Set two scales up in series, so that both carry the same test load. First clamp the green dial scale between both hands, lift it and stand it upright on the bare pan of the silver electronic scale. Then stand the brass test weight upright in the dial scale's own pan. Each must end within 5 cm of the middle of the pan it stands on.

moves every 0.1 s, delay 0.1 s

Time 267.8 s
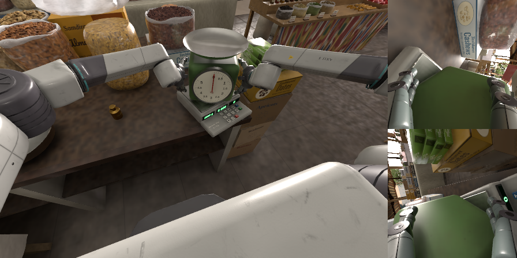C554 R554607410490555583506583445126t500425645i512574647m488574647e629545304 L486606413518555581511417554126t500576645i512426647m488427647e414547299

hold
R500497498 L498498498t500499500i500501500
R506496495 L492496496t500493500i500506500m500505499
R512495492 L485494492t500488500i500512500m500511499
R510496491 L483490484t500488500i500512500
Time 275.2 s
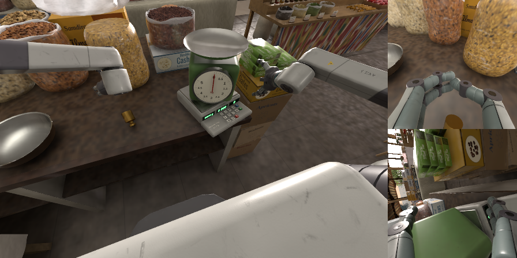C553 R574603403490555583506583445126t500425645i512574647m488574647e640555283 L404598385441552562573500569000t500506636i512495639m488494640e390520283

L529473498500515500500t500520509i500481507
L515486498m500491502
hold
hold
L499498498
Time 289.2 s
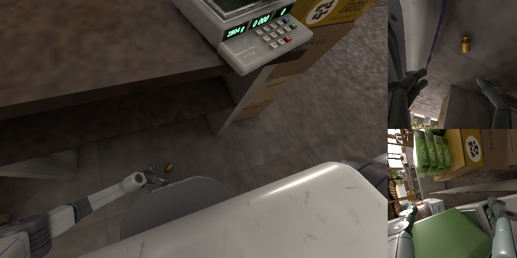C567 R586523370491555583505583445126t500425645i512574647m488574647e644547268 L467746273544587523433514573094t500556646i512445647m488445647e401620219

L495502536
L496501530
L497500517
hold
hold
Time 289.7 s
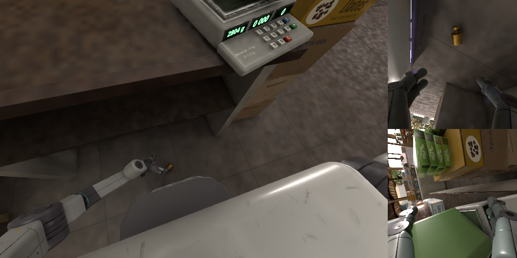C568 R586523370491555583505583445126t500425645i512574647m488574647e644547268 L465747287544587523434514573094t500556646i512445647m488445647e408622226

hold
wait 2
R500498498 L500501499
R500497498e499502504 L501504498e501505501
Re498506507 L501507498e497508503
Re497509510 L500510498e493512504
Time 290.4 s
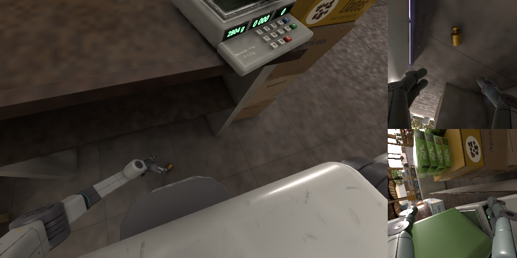C568 R587521369491555583505583445126t500425645i512574647m488574647e644547269 L466748286544587523434514573094t500556646i512445647m488445647e408623226

R499497499e496511512 L499512500e492514505
Re496513515 L500515499e491517507
Re495515517 L500516499e489519509
R499497498e494516519 L500519499e487521510
Re493517521 L500520500e486523512
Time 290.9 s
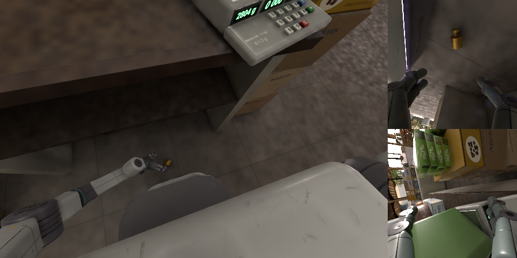C570 R589512364492555583505583445126t500425645i512574647m488574647e645543268 L468746280544587523434514574094t500556646i512445647m488445647e406620223

R499497498e492518523 L500521499e485523514
Re492518523 L499521500500500500500e485523516
Re491517524 L501520500e486522518
Re491517524 L500520500e486522521
Re490516525 L500519500e486519528
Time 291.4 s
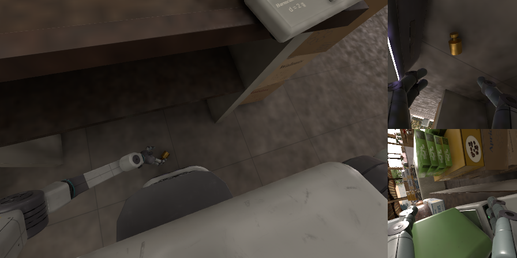C574 R593495353492555583504583445126t500425645i512574647m488574647e644535268 L471740271544587523434514574094t500556646i512445647m488445647e401614221

R499498498e490515525 L500518501e487516536
R499499499e490514523 L500516501e490512538
Re491512520 L500513501e493511533
R500498498e492509517 L500511501e495511524
R499499498e493507513 L500508501e495511513
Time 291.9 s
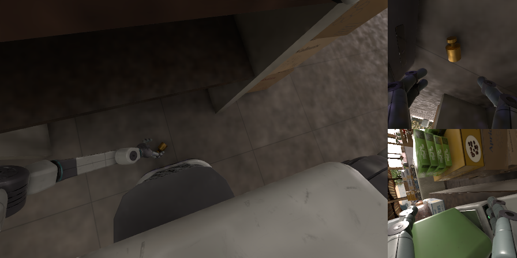C577 R597478342493555583504583445126t500425645i512574647m488574647e642525268 L474733262545587522435514575094t500556646i512445647m488445647e398605230

R499499499e495506510 L500506500e496510505
R499499500500500500500e497504507 L499503500e496508499
R499499499 L500499501501500500500e498505495
hold
hold
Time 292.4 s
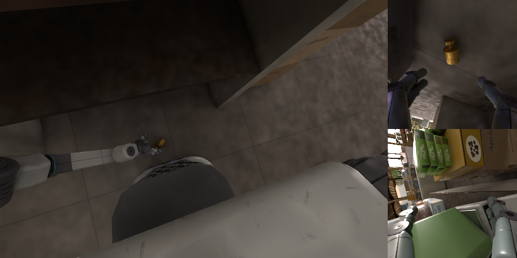C578 R599471338494555583503583445126t500425645i512574647m488574647e641521268 L475729259545587522436514575094t500556646i512445647m488445647e396601230

hold
hold
L503506499499498500500t500494500i500503500m500503500
L505513498497495501500t500492500i500505500m500508500
L507518497496493501500t500493500i500505500m500510500
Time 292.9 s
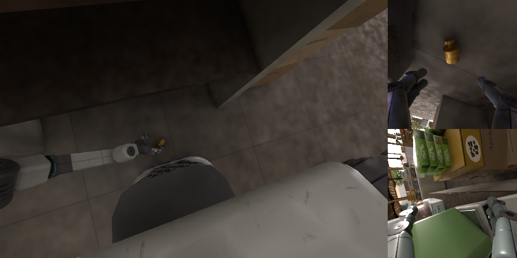C578 R599471338494555583503583445126t500425645i512574647m488574647e641521268 L475730259544587523435514575093t500556646i512445647m488445647e397602230

L507518500496492501500t500498500i500505500m500505500
L508522498495491501500i500505500m500504500
L508524500495491502500i500505500
L509527500496493502500t500498500i500504500
L509527501497495501500t500496500
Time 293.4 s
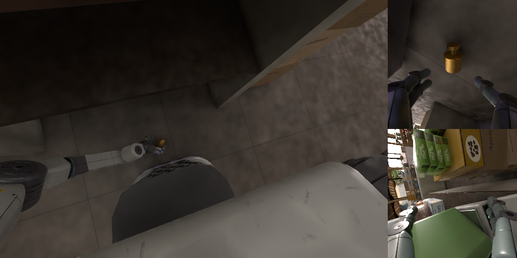C578 R599471338494555583503583445126t500425645i512574647m488574647e641521268 L479741259540589521425518564080t500550646i512453646m488454647e408609228

L507525500t500497500i500503500m500503500
L505522500t500488500i500510500m500510500
L504519500t500499500i500502500m500502500
L502516499i500498500m500498500
L502513502
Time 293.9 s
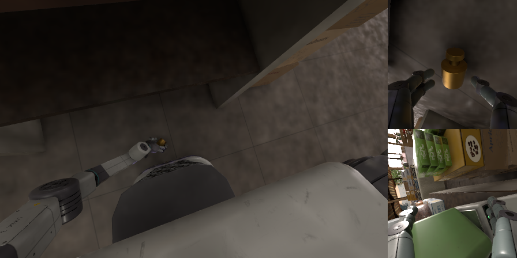C578 R599472338494555583503583445126t500425645i512574647m488574647e641521268 L482754259538590520422520560065t500542646i512460647m488460647e426620213

L502510501
L502507500
L501504499
L501501500
hold
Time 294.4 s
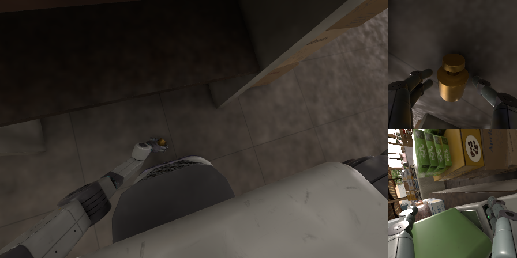C578 R598472338494555583503583445126t500425645i512574647m488574647e641521268 L483759260538590520422520560073t500546646i512455646m488455647e441622210

hold
hold
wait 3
L500497500
hold
L500498500
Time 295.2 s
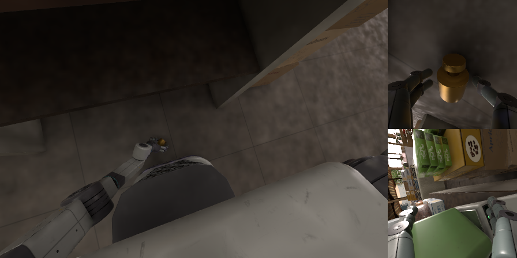C578 R598472338494555583503583445126t500425645i512574647m488574647e641521268 L483759260538590520422519560073t500546646i512455646m488455647e441622210

hold
Lt500497500i500503500m500503500
Lt500492500i500509500m500508500
Lt500488500i500512500m500512500
L500498500t500488500i500512500m500512500
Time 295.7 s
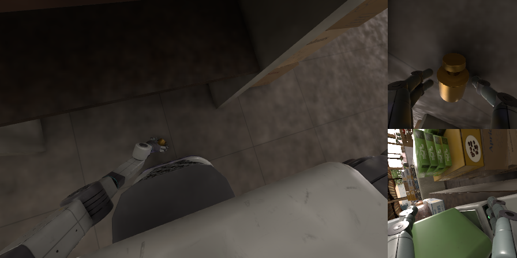C578 R598472338494555583503583445126t500425645i512574647m488574647e641521268 L483759260538590520422519560069t500544646i512458646m488458647e442622211

Lt500488500i500512500m500512500
Lt500497500i500502500m500502500
Lt500487497i500509498m500511498
Lt500475491i500519495m500520494
Lt500467486i500526492m500527491
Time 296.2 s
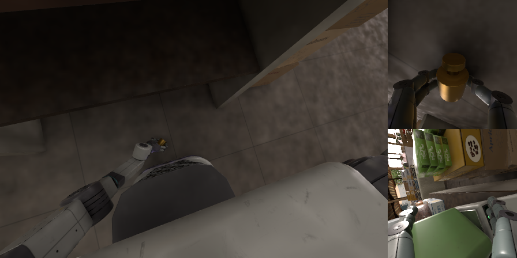C578 R598472338494555583503583445126t500425645i512574647m488574647e641521268 L483759260538590520422519560045t500531645i512469646m488468647e442622211

hold
Lt500466486i500527491m500529491
Lt500467486
hold
hold
L500496500
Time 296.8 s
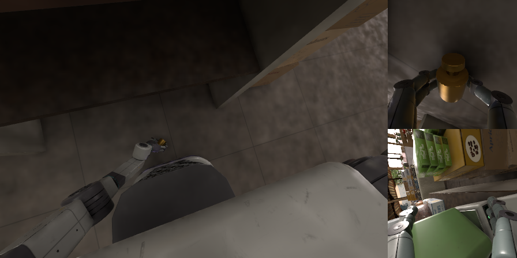C578 R598472338494555583503583445126t500425645i512574647m488574647e641521268 L483760260538590520422519560044t500530645i512470646m488468646e442622211

L500494500
L499492501
L499490501
L498488501
L497483499
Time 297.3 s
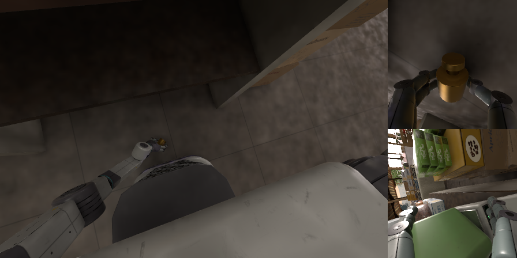C578 R598472338494555583503583445126t500425645i512574647m488574647e641521268 L483757260538590521422519560044t500530645i512470646m488469646e437622210

L495480498
L494478498500501500500
L491475498501503499500
L487469497503505499500
L480463493504509499500
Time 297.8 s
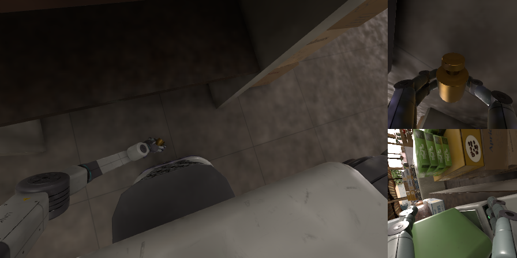C578 R599472338494555583503583445126t500425645i512574647m488574647e641521268 L480748259538590521424518562044t500530645i512470646m488469646e417616219

L476457492505512498500
L472455489506514498500
L472453487508515498500
L473453486508516498500
L472454484508516498500
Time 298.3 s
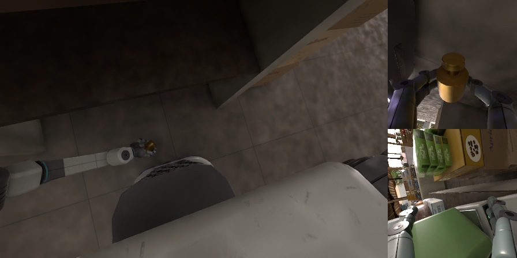C578 R599472338494555583503583445126t500425645i512574647m488574647e641521268 L467728254545587522440512579044t500530645i512470646m488469646e393601226

L474454483508515498500
L474455479507514498500
L479459480506512498500
L483465482505509499500
L491472485503506499500
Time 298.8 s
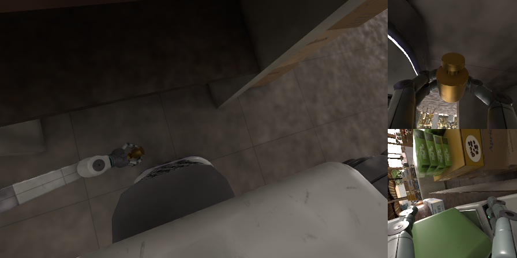C578 R599471338494555583503583445126t500425645i512574647m488574647e642521268 L454706244552583520462502593044t500530645i512470646m488468646e371586201

L494478489502504499500
L497487492
R500498498 L499494497e501502491
Le502504495
hold
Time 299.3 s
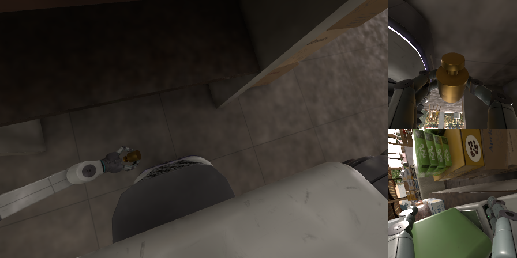C578 R599471338494555583503583445126t500425645i512574647m488574647e642521268 L453701240554582519466500594044t500530645i512470646m488468646e369583195

hold
L499496500
R500499499
L499494500
Re502498497 L499493500e501495499
R500499499 L499491501e504496497
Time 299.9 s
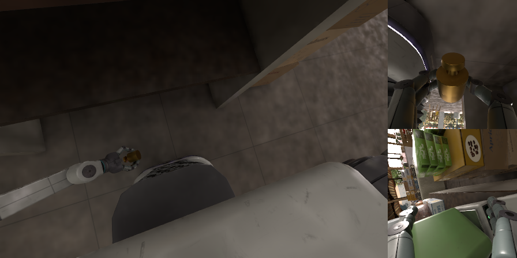C578 R599472338494556583504583445126t500425645i512574647m488574647e642522268 L453701241554582520465500594044t500530645i512470646m488469646e369582195

L499490499e505495495
Re504497493 L499490499e503492496
Re504495492 L499489499e503491497
Re505494490 L500486501e503489496
Re505493488 L500485499e504489495
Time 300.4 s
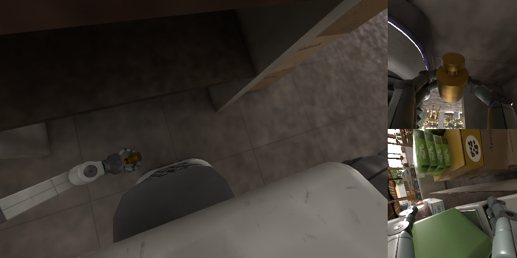C577 R597478342493555583504583445126t500425645i512574647m488574647e642526268 L452704245554582520465500594044t500530645i512470646m488469646e370585196

Re506492487 L499484500e504487494
Re506491486 L499484500e505486493
R500500499e506490485 L499483500501500500500e506485493
Re506489484 L499482499e506484493
Re507487483 L499481499e506483494
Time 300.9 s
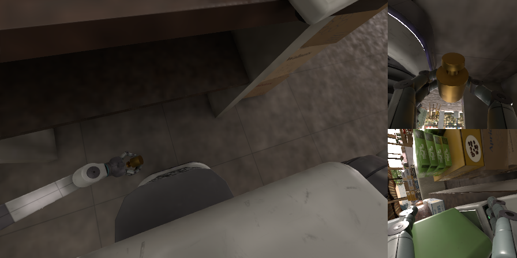C575 R595489349493555583504583445126t500425645i512574647m488574647e644533268 L450707250554582521464500593044t500530645i512470646m488469646e371590198

Re506486483 L500479500e507482494
Re506485482 L499478500e507481494
Re506483482 L499478498e507479493
Re506482481 L499477500e508479493
Re506481481 L500476499e508479493
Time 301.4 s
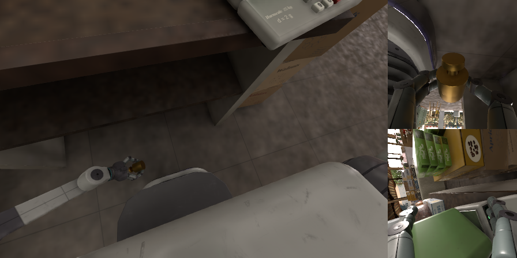C572 R591505359492555583505583445126t500425645i512574647m488574647e645540267 L447713259553582521463500593044t500530645i512470646m488469646e373595201

Re506480482 L499475499e507477494
Re506480482 L499475499e507477494
Re505479483 L499474500e507477495
Re505479484 L500474499e506476495
Re504479485 L500473499e506476495
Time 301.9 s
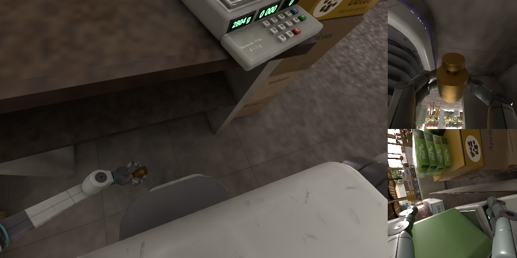C568 R587520368491555583505583445126t500425645i512574647m488574647e645547268 L444717267553582522463500593044t500530645i512470646m488468646e374600205

Re504479486 L499473499e506476495
Re504478486 L499472499e505475495
Re504477486 L498472499e504475496
R500499498e504478488 L500473499e505477496
Re503478489 L500475499e506477496
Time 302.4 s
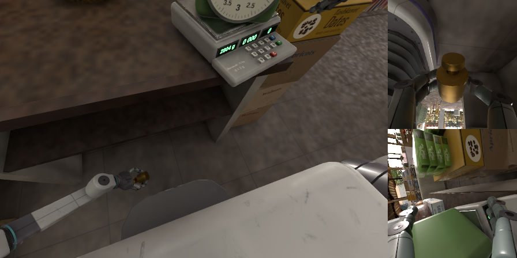C564 R584537378491555583505583445126t500425645i512574647m488574647e644551269 L441720276553582522462500593044t500530645i512470646m488469646e375602210

R500498498e503477489 L500476500e506478496
Re503477490 L499476499e505478496
Re503478491 L498476499e504478496
Re502478492 L499475499e504478497
Re502478493 L500475500e505478497
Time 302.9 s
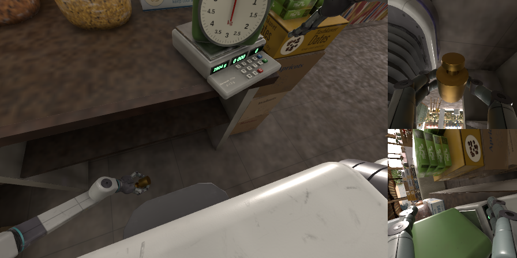C562 R581549384490555583506583445126t500425645i512574647m488574647e644554271 L439723282553582522462500592044t500530645i512470646m488469646e375606215

Re502478493 L500477498e505478497
Re502476493 L500475499e504477497
R500498498e502476494 L499474499e504477497
Re502477495 L499474499e504477497
Re502476495 L499474498e503477497
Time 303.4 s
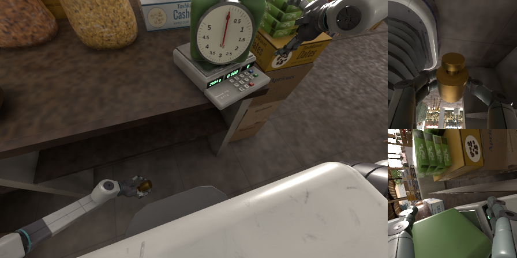C559 R578563392490555583506583445126t500425645i512574647m488574647e643555274 L436725289553582522462500592044t500530645i512470646m488468646e376608219

Re502475496 L499474499e503477498
Re501476497 L499475499e503478498
Re501477497 L499475499e503478498
Re501476497 L499475499e503478498
R500498498e501476498 L500476499e504478498
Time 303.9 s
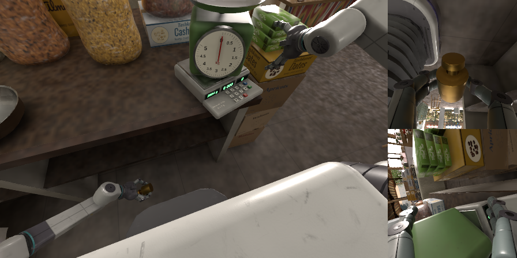C556 R577575397490555583506583445126t500425645i512574647m488574647e642556276 L434726294553582522462500592044t500530645i512470646m488469646e377609223

Re501476499 L500477499499500500500e505479499
Re501476499 L499477500e505479499
Re500476500 L499479499e505480499
Re500477501 L500480498e504481498
Re500479501 L500481499e502482498
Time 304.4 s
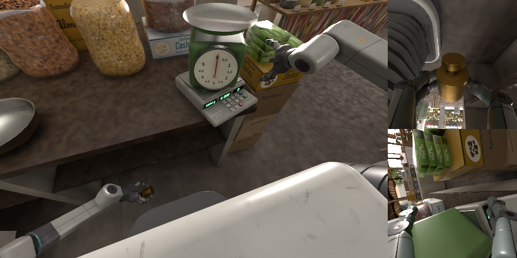C555 R575586400490555583506583445126t500425645i512574647m488574647e641557279 L434728297553582521462501592044t500530645i512470646m488469646e378612226

R500498498e500482501 L498482499e501483499
Re500485501 L499482499e500484499
Re500485501 L499482499e499485499
Re500486502 L499484499e499487499
Re500488502 L499486499e500488499
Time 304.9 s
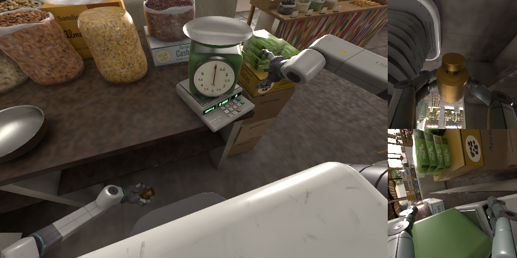C554 R575594402490555583506583445126t500425645i512574647m488574647e640556281 L433729299553582522462501592044t500530645i512470646m488469646e379613227

L499487499e502491499
L500488499e501492500
L500490498e499493500
L499490499e498494501
L499491500e499495500
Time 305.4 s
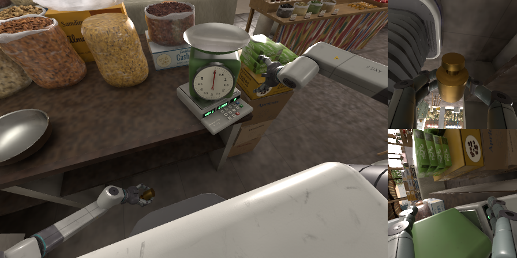C554 R574599403490555583506583445126t500425645i512574647m488574647e640556282 L433730300553582521462501592044t500530645i512470646m488469646e380613227

L499493500e500497500
L500494499e499498501
Le498499501
hold
hold
L500488499501501500500t500468487i500528490
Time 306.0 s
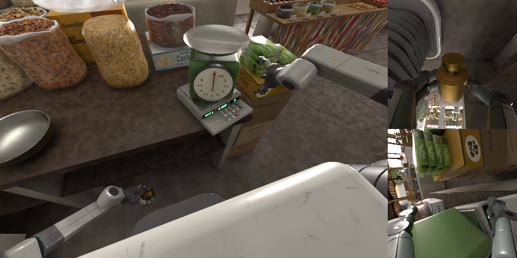C554 R574600403490555583506583445126t500425645i512574647m488574647e640555283 L433730300553582521462501592044t500530645i512470646m488469646e380613227

L503479499502502501500
L505471499502503501500
L506466498503504501500
L508459498504506501500
L510453498504507502500
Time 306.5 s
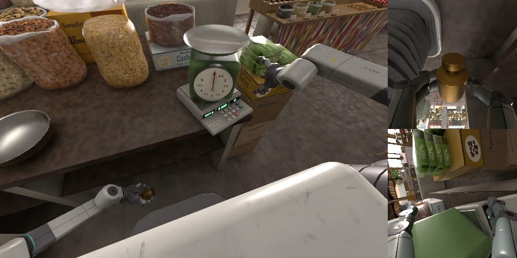C554 R574600403490555583506583445126t500425645i512574647m488574647e640555283 L435721300553582522465497594044t500530645i512470646m488469646e374607226

L511446499505509502500
L511443500506510502500
L512442501507511502500
L512441502508512503500
L512442502508513503500
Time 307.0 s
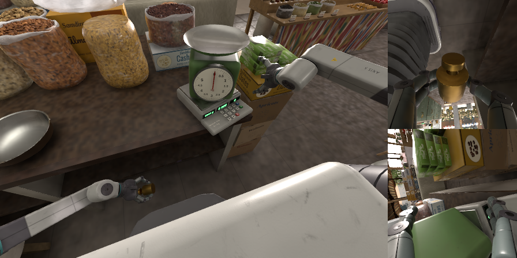C554 R574600403490555583506583445126t500425645i512574647m488574647e640555283 L441693300553582522482485597044t500530645i512470646m488469646e362590226

L512441503508513503500e488476502
L512440504509514503500e490477503
L511442505509514503500e492479503
L511441507509514503500
L511442507509515504500
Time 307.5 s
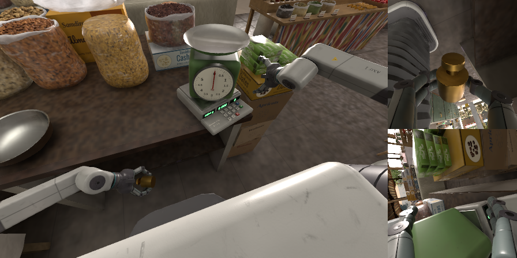C554 R574600403490555583506583445126t500425645i512574647m488574647e640555283 L446668302553582522505472596044t500530645i512470646m488468646e357581227

L511442508510516504500
L511442509511516504500
L510444510510515504500
L510446510510515504500
L510446512511515503500e500487515
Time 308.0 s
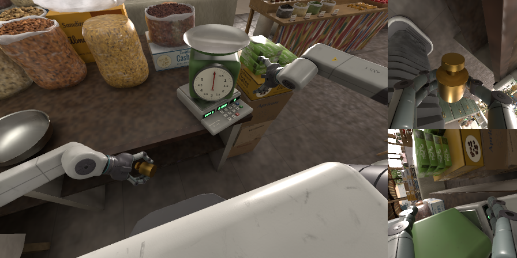C554 R574600403490555583506583445126t500425645i512574647m488574647e640555283 L452638307552582522534456583044t500530645i512470646m488468646e355572231

L511448512511515503500e500487517
L510449513512513504500e501487517
L510450513514512504500e501488515
L510451514515511504500e502488516
R500498498 L510453514515511504500e502490516
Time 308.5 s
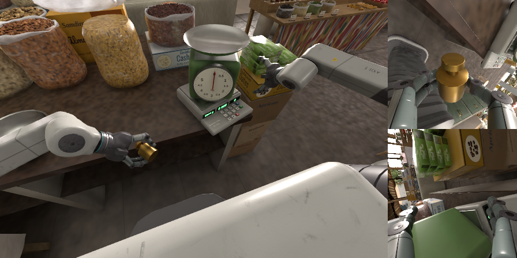C554 R574600403490555583506583445126t500425645i512574647m488574647e640555282 L458614315553581527555443561044t500530645i512470646m488468646e355566239

L510454515515511504500e504490518
L511454516515510504500e504487519
L511454518516510505500e505486521
L511456518516509505500e506486521
L512456520516509505500e507486522
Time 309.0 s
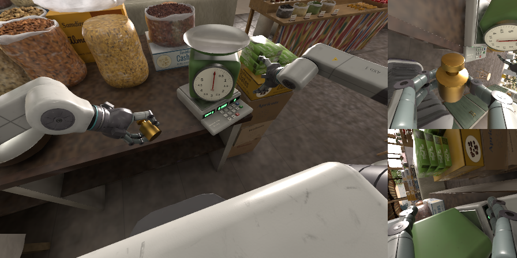C554 R574600403490555583506583445126t500425645i512574647m488574647e640555282 L464592324552576538569436533043t500530645i512470646m488468646e358560249

L513458520516508506500
L513458521516508506500
L514459522516508506500
L514461524516507507500
L515462526517506507500
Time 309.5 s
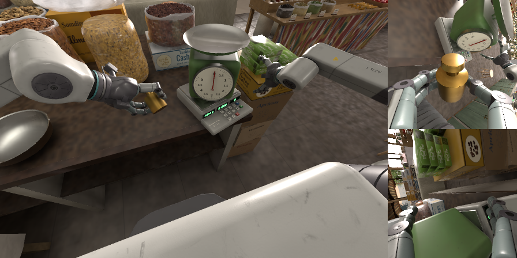C554 R574600403490555583506583445126t500425645i512574647m488574647e640555282 L470574335551570549578438508043t500530645i512470646m488468646e362554259

L517464527516506507500
L519464529517506508500
L520467531517505509500
L522469534517505509500
L524472536516504509500e527482527
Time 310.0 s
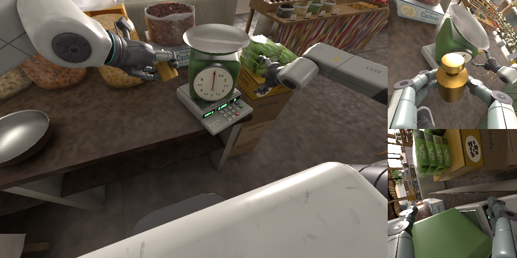C554 R574600403490556583506583445126t500425645i512574647m488574647e640555282 L480557350548561563586451483043t500530645i512470646m488468646e371546272

L525476537516504509500e529482525
L527479541516503509500
L528486542515503509500
L529492542514502509500
L529496542513502509500
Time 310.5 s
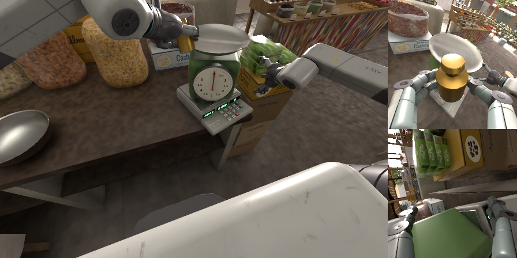C554 R574600403490556583506583445126t500425645i512574647m488574647e640555282 L495547374543549576590475465043t500530645i512470646m488468646e390538288

L529499543512502509500
L528500543511501508500
L529502544510501507500
L529502543509501506500
L526505540
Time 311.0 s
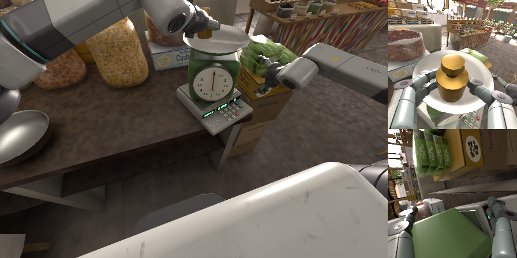C554 R574600402490556583506583445126t500425645i512574647m488574647e640555281 L509548396539541583591494460043t500530645i512470646m488468646e408537296

L523509536503500502500
L518515528
L512518519
L505519509
L500518502
